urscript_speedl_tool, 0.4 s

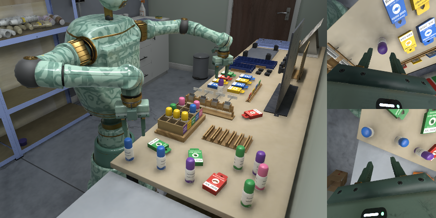R -111 510 769, 0 100 1, 100 0 7, 51. L 336 570 1457, 1 100 0, 97 -1 24, 50. Base. Camera 697, -1 48 88, 100 2 0

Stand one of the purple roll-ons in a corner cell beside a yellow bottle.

speedl(in_tool([0.000, 0.000, 0.000, 0.00, 0.00, 0.00]), a=5) # right
rq_move(138) # right
speedl(in_tool([0.006, 0.005, 0.094, 0.00, 0.00, 0.00]), a=5) # left
rq_move(140) # left
set_base([0.000, 0.000, 0.000])
